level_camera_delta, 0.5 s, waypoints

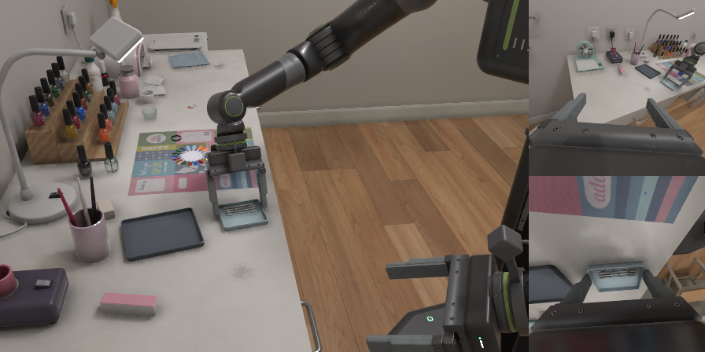R -54 651 908, 13 89 -43, 96 0 28, 93. L 146 466 445, -85 39 34, 36 -4 93, 110. Camera 669, 0 54 84, 100 0 0

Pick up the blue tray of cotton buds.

R500477500500502500497 L500500500500500500500
